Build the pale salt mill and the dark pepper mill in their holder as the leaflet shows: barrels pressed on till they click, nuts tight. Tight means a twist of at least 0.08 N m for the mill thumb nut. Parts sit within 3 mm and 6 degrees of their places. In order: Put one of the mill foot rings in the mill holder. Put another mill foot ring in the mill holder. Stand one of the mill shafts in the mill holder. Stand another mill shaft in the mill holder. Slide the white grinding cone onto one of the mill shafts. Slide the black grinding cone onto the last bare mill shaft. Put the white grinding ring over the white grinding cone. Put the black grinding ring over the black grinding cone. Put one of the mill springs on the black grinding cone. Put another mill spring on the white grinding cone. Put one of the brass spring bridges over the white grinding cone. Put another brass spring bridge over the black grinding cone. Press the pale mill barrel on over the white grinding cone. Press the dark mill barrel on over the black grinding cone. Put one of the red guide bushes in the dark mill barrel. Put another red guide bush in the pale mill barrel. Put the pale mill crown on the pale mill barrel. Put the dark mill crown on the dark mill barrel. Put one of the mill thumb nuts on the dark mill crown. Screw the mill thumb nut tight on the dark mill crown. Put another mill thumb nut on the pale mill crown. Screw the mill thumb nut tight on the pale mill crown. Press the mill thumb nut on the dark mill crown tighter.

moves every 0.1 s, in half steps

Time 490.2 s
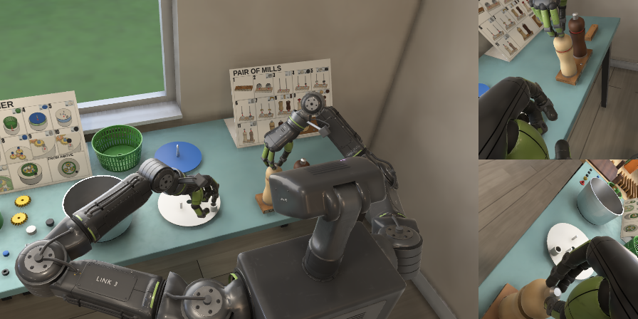C543 R547726490500600500408499460010t515534624i523558625m506560625r490541557l478541552e618712461 L500718433536592485461500408014t518474607i517432608m506456574r490460566l478461559e425684360

R502506499502588499500t500512496i499495498m500493497r500501499l500501499
R503506497500608500500t501514495i499494497m500492496l500501499
R503506497500612500500t502516494i499493497m500491496
R500508497500614500500i499494498r499501499
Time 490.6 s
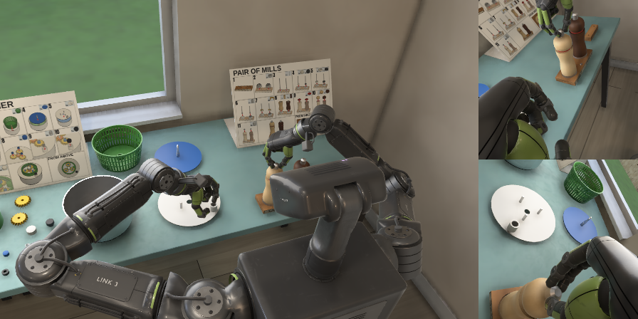C543 R547726490500600500407500537009t514534623i523557624m507560625r490542557l478542551e629716458 L501718433536592485461500408014t518474607i517432608m506456574r490460566l478461559e425684360

R499506498501614502500
R499506498501612502500
R499506498500606500500t502512497i499496499m499493498
R500504497500568500500t500504499i500498499m500498499
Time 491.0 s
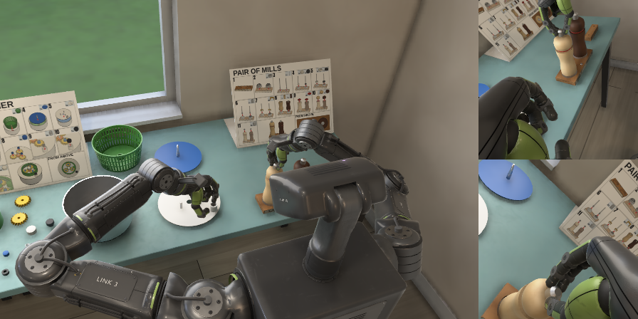C543 R547726490499600500460500592010t514534623i523557625m507560625r489542556l478542551e625716459 L500718433536592485461500408014t518474607i517432608m506456574r490460566l478461559e425684360

R500502497500526500500t500499500i500501500m500501500
R503498497t500498500i500502500m500502500
R504494499500492500500i500502500
R503494497500452500500
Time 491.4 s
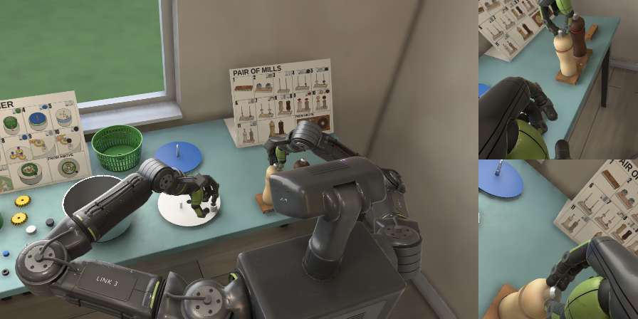C543 R547726490499600500458500591014t514532624i524559625m507562625r489542556l478542551e623715459 L501718433536592484461500408014t518474607i517432608m506456574r490460566l478461559e425684360

R502496499499412498500
R504496499500392500500
R503496500501388502500
R503498500500388503500
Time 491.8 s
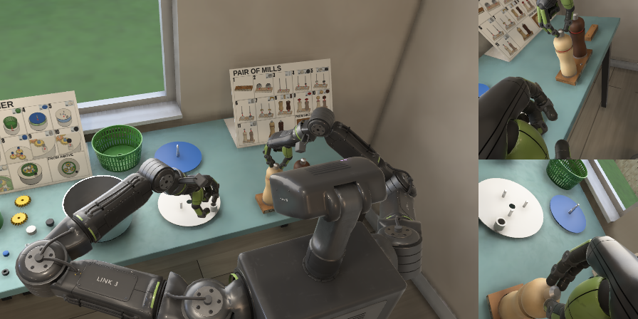C543 R547726490501600500410501544014t514532624i524560625m507562625r489542556l478542551e630715457 L501718433536592485461500408014t518474607i517432608m506456574r490460566l478461559e425684360

R500496500498388501500t501503501i500497501m500496500r501498510l501497508
R500496500500388500500
R499498498501396502500t501499500i500502500m500495500
R500498497500434503500t500504499i499499499m500499499
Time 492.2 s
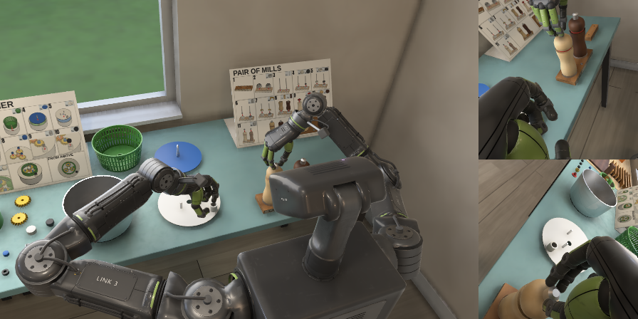C543 R547725490500600500409499458013t516531625i524559625m507559626r490540566l479539559e620712461 L501718433536592485461500408014t518474607i517432608m506456574r490460566l478461559e425684360

R500498497500476500500t500512496i499496498m499497498r500500498l500501499
Rt501518494i499492498m499495497l501500497
R503500497t501513496i499494498m499495498r500500497
R502504499i499494498m500494497r500500497l501501497
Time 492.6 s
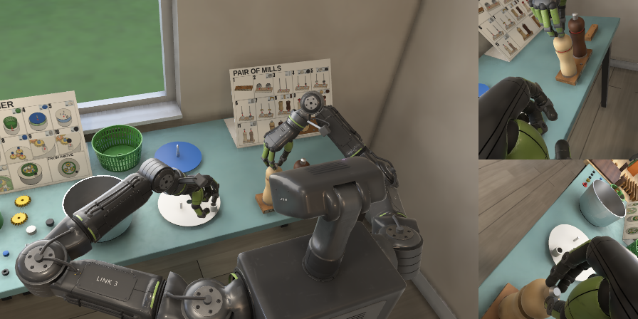C543 R547726490500600500411500454010t515535624i524558625m506560625r491540563l479539556e618711462 L501718433536592485461500408014t518474607i517432608m506456574r490460566l478461559e425684360

R502506499500508500500m500493497l501500497
R502508499500548500500t501512496i499494498r500500497
R502506499500590500500t501514495i498493498m500493497r499500497l500500498
R503506497500608500500t501516494i498492497m500492497l500500498
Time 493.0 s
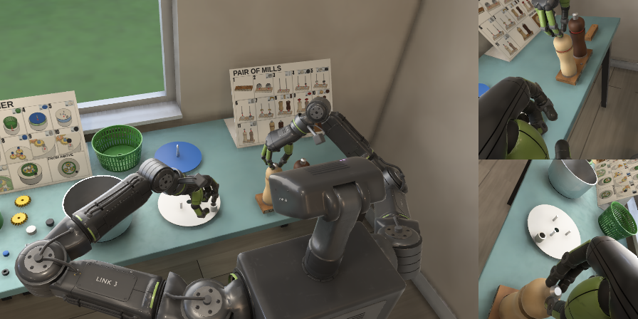C543 R547726490500600500400500497009t515535624i524558625m506560625r490540560l479539554e624714460 L501718433536592485461500408014t518474607i517432608m506456574r490460566l478461559e425684360

R503506497501612502500r500501497l500501498
R500504497501612502500r500501498
R499504498500614500500i499493498r500501498l500501499e494508499
R499506498500614500500
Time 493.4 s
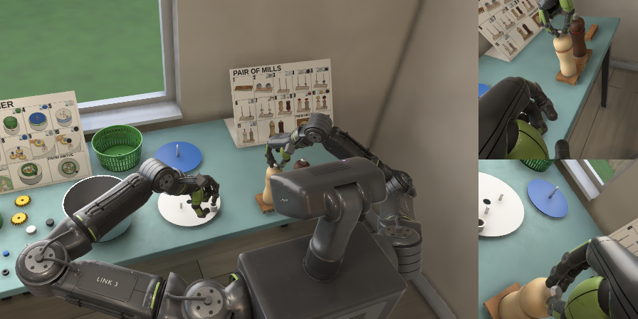C543 R547727490500600499431500572009t514535623i524557625m506560625r490541557l479540552e630715457 L501718433536592485461500408014t518474607i517432608m506456574r490460566l478461559e425684360

R499504498501606502500t502512497i499495499m500494498r500501499
R500502497501568502500t501504499i499498499m500498499r500501500
R502500499t500499500i499501500m500501500r500500501
R504496499t500497500i500503500m500503500
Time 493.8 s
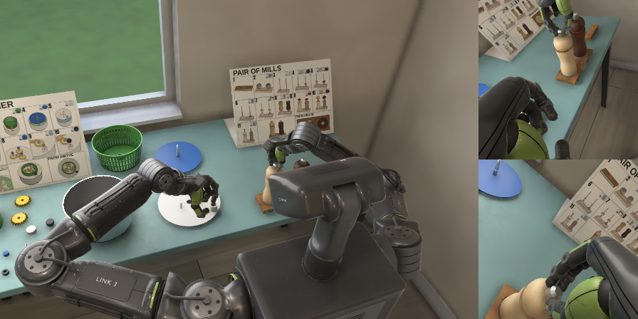C543 R547727490499600500464500593011t514533624i524558625m506561625r490541557l479540552e623716459 L500718433536592484461500408014t518474607i517432608m506456574r490460566l478461559e425684360

R503494497m500502500
hold
hold
R502496499t500501500
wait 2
